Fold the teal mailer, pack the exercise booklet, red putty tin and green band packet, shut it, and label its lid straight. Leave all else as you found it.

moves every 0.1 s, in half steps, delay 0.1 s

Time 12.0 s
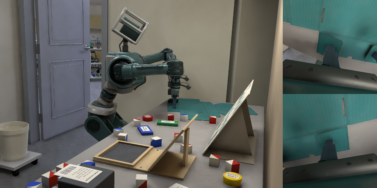C510 R556601704500600500490500401000e545529632 L559596742501600500490500401000e553524815

L500528494
R500508500 L500516500
R500492494 L502492507
R498470485 L504470518
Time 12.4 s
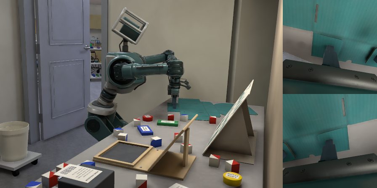C510 R556601704500600500490500401000e545529632 L559600740501600500490500401000e553526814

R497442466 L505442535e472468536
R493424448 L505422551
R492416436 L506416562
R498422431 L511422567
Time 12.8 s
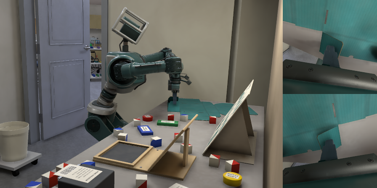C510 R555589696500600500490500400000e538522622 L560587749501600500490500401000e545520824

R530440434 L540442558
R564462439e473490470 L574464549
R585482444e487498486 L595484540
R589492447 L596492536
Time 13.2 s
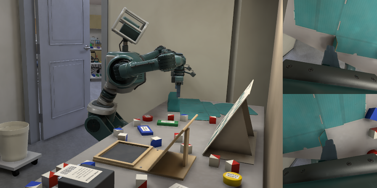C510 R563578683500600500490500400000e532520615 L570576760500600500490500401000e540519830

R592500452 L598502528e520504480
R594508457 L601508525e526500472
R595512461 L602514521
R595514463 L602516521
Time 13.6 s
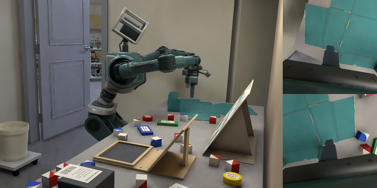C510 R582578673499600500490500400000e535522617 L591576766500600500490500401000e545520825

R595518463 L603520519
R592526465 L599526518502500499500
R583544470 L587544517
R571560476 L573562513e531530454
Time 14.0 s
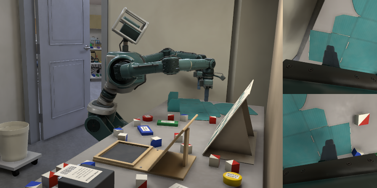C510 R601582665499600500490500400000e541527624 L612581770499600500490500401000e553525815

R548562484 L549562509e521526466
R527550491 L528548503
R511526499 L511526499
R504508501 L504510499
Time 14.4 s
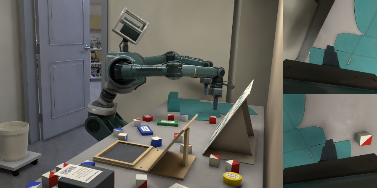C510 R610594662499600500490500400000e544533628 L620592771499600500490500401000e556529810

hold
hold
R506528500 L503526497
R512554501 L505548497500498500500
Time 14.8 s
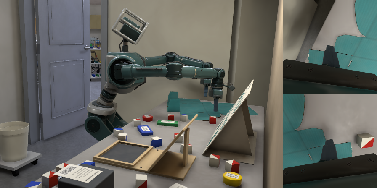C510 R611595662500600500490500400000e544534629 L621594771500600500490500401000e557530810

R510558501 L503552497
R504538501 L500536500
R500522500 L500520500
R500516500 L500514500
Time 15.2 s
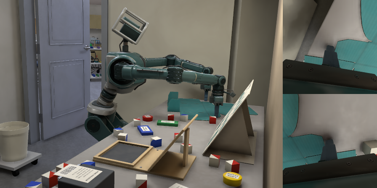C510 R612604662500600500490500400000e545538630 L621602771500600500491500400000e557534809

L500508500
hold
hold
R498506506 L501504496500510500500
R497502510500498500500 L501502490500518500500
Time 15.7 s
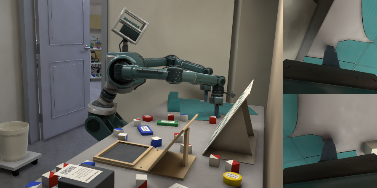C510 R612604662500600500490500400000e545538631 L621603771500600500490500400000e557535809

R498500514 L502500486500514500500
R498500514 L500498485501506498500
L501490490497502487500
R501500504 L498480491495502474500e478478544
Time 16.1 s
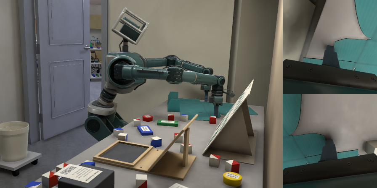C510 R612604664500600499491499400000e545538631 L622603769502600501483501402000e557534810

L499470487492502467500e472472550
L498468483492498467500
L496466478494486476500
L495464474495474486500
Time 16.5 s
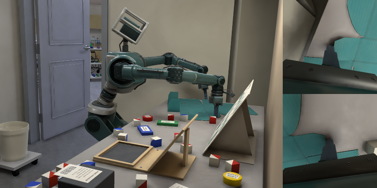C510 R612604663500600499491499400000e545538631 L622597768524597498485501401000e552529818

L494464469497480495500
L497468466
L495478464
L497486458
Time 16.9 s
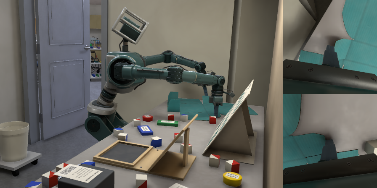C510 R612604663500600499491499400000e545538631 L621589763528596500496501400000e553526816

L497496449498506514500
L497506443501510527500
L496502437501508533500e538502413
L494504430503504536500
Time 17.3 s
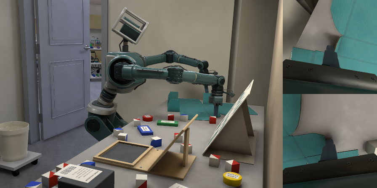C510 R612604664500600500491500400000e545538631 L620588753515599499491500400000e558526804

L493514432501500525500
L494524436501500513500
L497534449
L498540460
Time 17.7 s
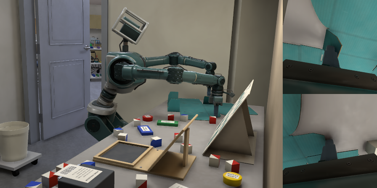C510 R612604664500600500491500400000e545538631 L618592739499600500491500400000e563530789

L499540475
L498536485
L500526494
L501518498
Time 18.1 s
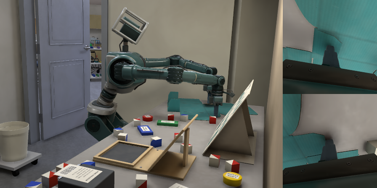C510 R612604664500600500491500400000e545538631 L618600734500600500491500400000e564534786

hold
hold
L500510500
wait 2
R501502504500490500500
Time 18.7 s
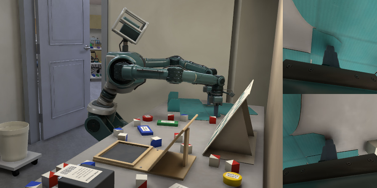C510 R612604664500600500491500400000e545538631 L618600734500600500491500400000e564534786

R502500507501482498500
R502490507499486487500
R502478509500494475500e479472461
R501470513501498465500e470470449
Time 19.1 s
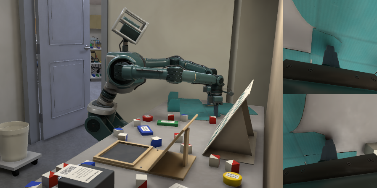C510 R612602664509600499499499400000e543536627 L618600734500600500491500400000e564534786

R500468516502502463500e471476453
R500466523502514476500e483480477
R499466527503524488500e501478504
R500466531503520497500
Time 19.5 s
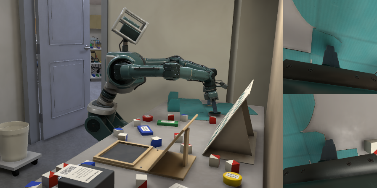C510 R612595667527596496489499401000e540530622 L618600734500600500491500400000e564534786

R501470533502508499500
R502478538
R504488540501498502500
R505498549502494515500
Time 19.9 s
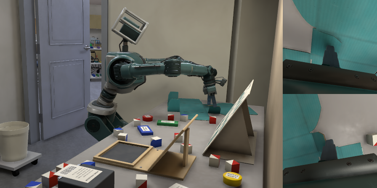C510 R612589673527596496485500401000e542527626 L618600734500600500491500400000e564534786

R507506558503490528500
R508504564505492535500 L500510500
R506508570505496535500
R506516570504500524500
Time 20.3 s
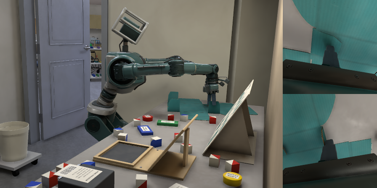C510 R614590686506600499491500400000e549530644 L618600734500600500491500400000e564534786

R506528564501500513500
R505536549
R506540539
R505540526
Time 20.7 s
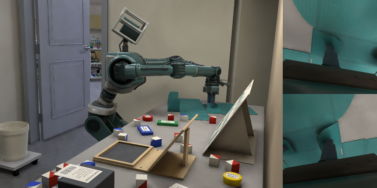C510 R614596697500600499491499400000e552535657 L618600734500600500491500400000e564534786

R504538516
R502528507
R502516501 L500506500e498494501
R500492494 L500492506
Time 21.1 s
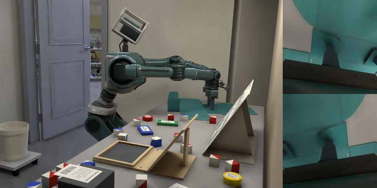C510 R615602699500600500491500400000e552538659 L618600734500600500491500400000e564534786

R500470484 L502470515
R498440462 L503440536
R496422447 L504420553
R495416434 L505416566
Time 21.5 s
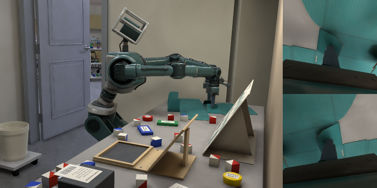C510 R614591692500600500491500400000e551532652 L619590741500600500491500400000e562528791

R489420441500500500540 L506422562500500500534e485462540
R465440484500500500540 L509450538e491472516
R440468538500500500540 L510480509
R428492566499500502540 L510500492
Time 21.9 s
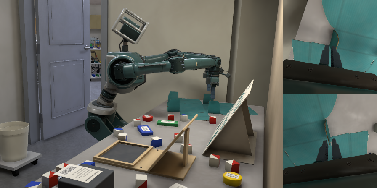C510 R607579689501600500491500400021e548525643 L620578749500600500491500400016e560523795

R428506568499500502539 L511500489
R429526564 L511498489
R432544560e503508505 L511498489
R434556559e504512509 L511500490
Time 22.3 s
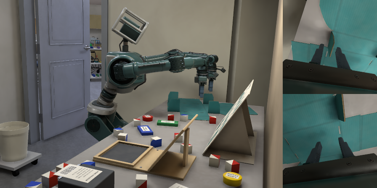C510 R593583703500600499491499400057e548525643 L623578747500600500491500400034e561524791

R440554554502500501500 L511500490
R451544543 L508498492
R466530528 L506498493
R481518516
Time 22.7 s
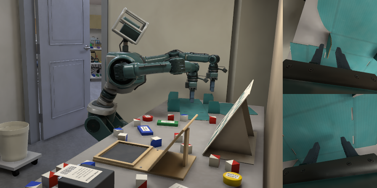C510 R582592712500600500491500400060e549528645 L624578745500600500491500400034e562524788

hold
hold
hold
L498518499
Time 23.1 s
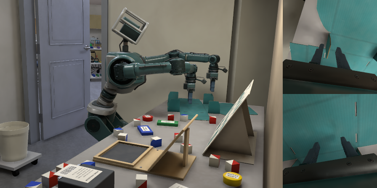C510 R582593712500600500491500400060e549528645 L624578745500600500491500400034e562524788

L496536499
L496546499
R500502500 L499544502500502500466
R499516502 L499534502
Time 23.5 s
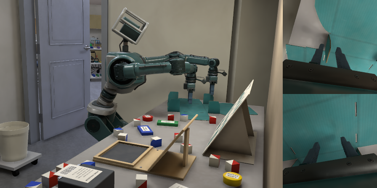C510 R582593712500600500491500400060e549528645 L624586745500600500490500400029e562528789

R498534501 L499524502
R499544502 L499512502
R499542502 L501504504
R500534500 L501502504
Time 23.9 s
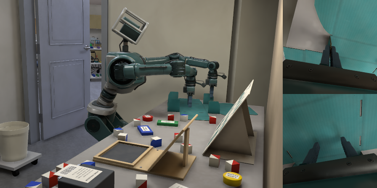C510 R581601713500600500491500400060e550532646 L624589745500600500490500401002e563530790

R500524500 L500502506
R500518500
R500516500 L501504504
hold
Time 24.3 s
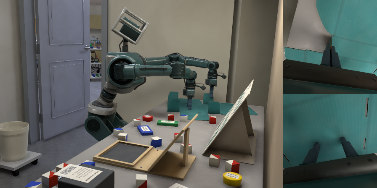C510 R581603713500600500491500400060e550534646 L624589746500600500490500401002e563530790

hold
L487494503502500501506e497484512
L474486503
R501516498500502500500 L464480503
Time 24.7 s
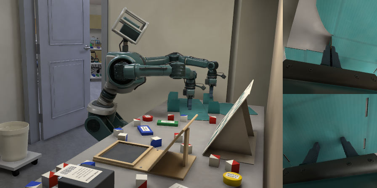C510 R581603713500600500491500400060e550533646 L622588746502600500490500400003e562528793

L460482502
L458486501500502500500
R502516499 L458490501499502498500
L459494499498502491500
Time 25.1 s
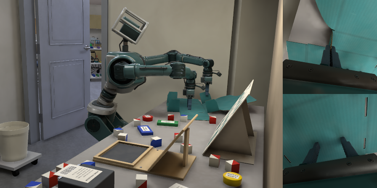C510 R581603713500600500491500400060e550533647 L615585748505600500491501400003e559525801

L457500499497502487500
L455506498497504489500
L455510498497504495500
L457516499500504500500e488494522
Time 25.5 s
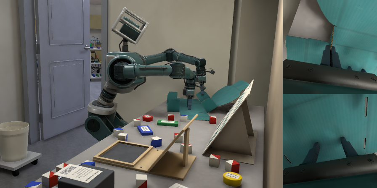C510 R581603713500600500491500400060e550533647 L607584748515599499492500400003e555523810

L459522499
L459526499500502506506
L461530500
L465534499
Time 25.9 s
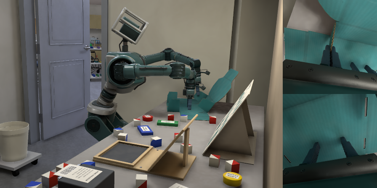C510 R581603713500600500491500400060e550534647 L600587749516599499492501400003e553522814

L469536498499504504500
L476542498
L486544498
L494548498
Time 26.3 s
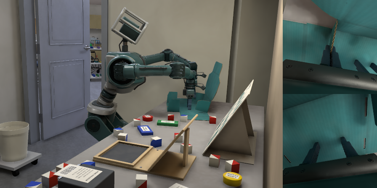C510 R581603713500600500491500400060e550534647 L595593749515599499491500400003e552525816

L502550499
L505548497e509516488
R501512498500500500496 L507542498e506508491
R499492498501500498500 L506536500e506510491
